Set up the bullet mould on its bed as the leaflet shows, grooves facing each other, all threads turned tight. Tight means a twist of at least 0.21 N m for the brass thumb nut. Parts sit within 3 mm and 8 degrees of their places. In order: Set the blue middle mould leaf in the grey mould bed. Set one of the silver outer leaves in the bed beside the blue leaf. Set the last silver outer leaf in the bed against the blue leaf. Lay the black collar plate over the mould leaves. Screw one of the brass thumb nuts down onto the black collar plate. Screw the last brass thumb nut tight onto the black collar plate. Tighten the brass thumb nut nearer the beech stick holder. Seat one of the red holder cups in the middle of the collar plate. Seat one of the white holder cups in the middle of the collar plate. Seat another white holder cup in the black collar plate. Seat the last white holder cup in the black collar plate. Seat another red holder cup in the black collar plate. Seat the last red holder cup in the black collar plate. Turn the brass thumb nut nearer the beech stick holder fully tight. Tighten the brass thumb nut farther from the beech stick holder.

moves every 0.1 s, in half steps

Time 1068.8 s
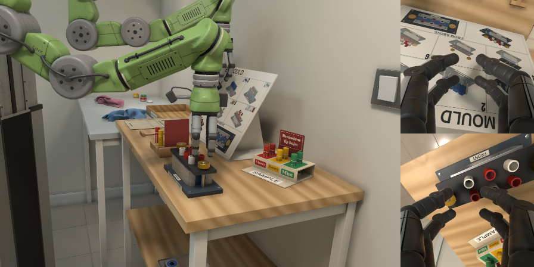C516 R505564439500600501506499600037t519473647i518526647m482526647r482474646e430523441 L519530545500600500446500584023t518519647i518480646m482481646r482519646e447496542

R522508442498580499500 L498498499
R517516453500564500500
R511520466501546498500
R505524481499528498500
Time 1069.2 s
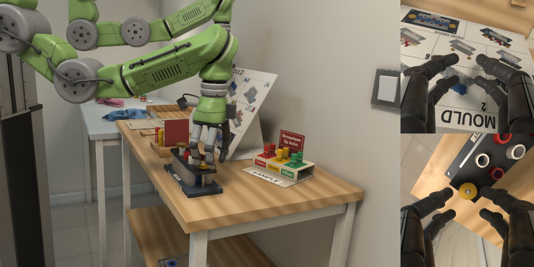C516 R509568430500600500547500588037t519473647i518526647m482526647r482474646e434525438 L519530545500600500446500584023t518519647i518480646m482481646r482519646e447496542

R500522492498512499500
hold
hold
hold
